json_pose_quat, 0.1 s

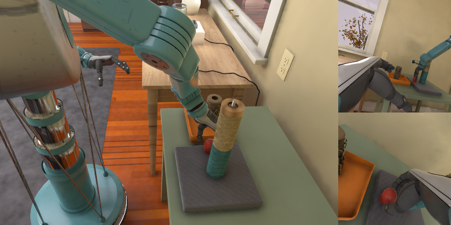R 470 -347 78, 0 0 -100, 66 -75 0, 55, tips 16 12 125, 21 81 125, 4 81 125. L 273 66 156, 5 -93 -36, -93 9 -36, 96, tips 15 12 123, 21 -106 124, 4 -106 125. Base. Camera 57 -758 674, 39 66 -64, 88 -48 4
{"right": {"position": [0.470, -0.347, 0.078], "rotation": [0.000, -0.935, -0.354, 0.002], "gripper": 0.055, "thumb": [0.016, 0.012, 0.125], "index": [0.021, 0.081, 0.125], "middle": [0.004, 0.081, 0.125]}, "left": {"position": [0.273, 0.066, 0.156], "rotation": [0.300, 0.475, -0.676, 0.477], "gripper": 0.096, "thumb": [0.015, 0.012, 0.123], "index": [0.021, -0.106, 0.124], "middle": [0.004, -0.106, 0.125]}, "base": [0.000, 0.000, 0.000]}

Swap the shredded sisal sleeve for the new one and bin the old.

{"right": {"position": [0.470, -0.347, 0.066], "rotation": [-0.001, -0.935, -0.354, 0.001], "gripper": 0.053, "thumb": [0.015, 0.012, 0.125], "middle": [0.004, 0.080, 0.125]}}
